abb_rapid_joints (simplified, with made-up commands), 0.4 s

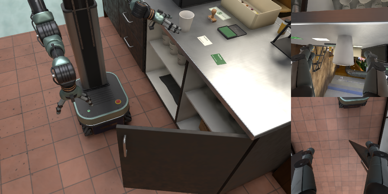R joints 38 -4 61 -4 -105 -87, 587 -203 864, -9 -1 -100, 1 100 -1, 126, tips 0 -75 146, 12 74 147, -12 74 147. L joints -36 12 135 -53 -92 -7, 265 467 948, 17 87 -46, -98 17 -3, 126, tips 0 74 145, 12 -73 147, -12 -73 147. Torso joints 759. Camera 1344 -199 1758, -59 27 -76, 40 92 2
T_ROB_R: MoveAbsJ [38.3,-4.2,61.0,-3.8,-104.7,-87.2], v10, fine, tool0;
T_ROB_R: g_MoveTo 126.1;
T_ROB_R: Set_thumb [0.0,-74.9,145.6];
T_ROB_R: Set_index [11.5,73.6,146.7];
T_ROB_R: Set_middle [-11.5,73.6,146.7];
T_ROB_L: MoveAbsJ [-35.7,12.0,135.4,-52.8,-92.1,-7.1], v10, fine, tool0;
T_ROB_L: g_MoveTo 126.1;
T_ROB_L: Set_thumb [0.0,74.1,145.5];
T_ROB_L: Set_index [11.5,-73.3,146.7];
T_ROB_L: Set_middle [-11.5,-73.0,146.6];
Set_torso [759.1];

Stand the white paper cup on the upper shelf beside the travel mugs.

T_ROB_R: MoveAbsJ [38.4,-4.2,60.9,-3.9,-104.7,-87.2], v10, fine, tool0;
T_ROB_L: MoveAbsJ [-39.9,14.4,136.2,-54.9,-91.9,-4.9], v60, fine, tool0;
T_ROB_L: Set_thumb [0.0,74.2,145.4];
T_ROB_L: Set_index [11.5,-73.0,146.2];
T_ROB_L: Set_middle [-11.5,-73.1,146.5];
